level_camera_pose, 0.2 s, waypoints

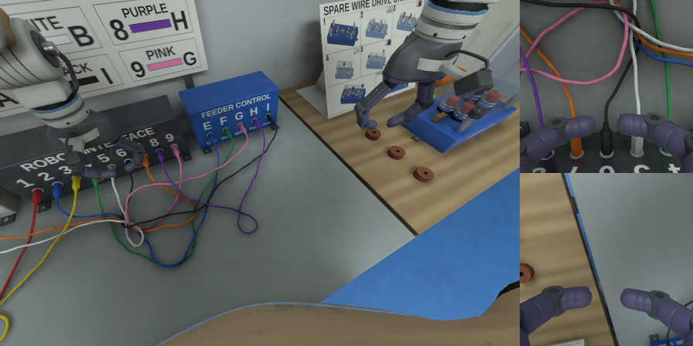R 221 240 284, 0 100 0, -98 -1 -18, 23, tips 0 -20 130, 0 19 131. L -294 339 252, 0 100 0, -89 0 -46, 17, tips 0 17 130, 0 -17 131. Base. Camera 415, 0 80 60, 100 0 0
R555560321500600500402499482023t500500500i500500500 L427585313500600500411500454017t500500500i500500500 B500500500

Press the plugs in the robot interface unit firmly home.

R555560321500600500401500483024 L424590318500600500411500454017
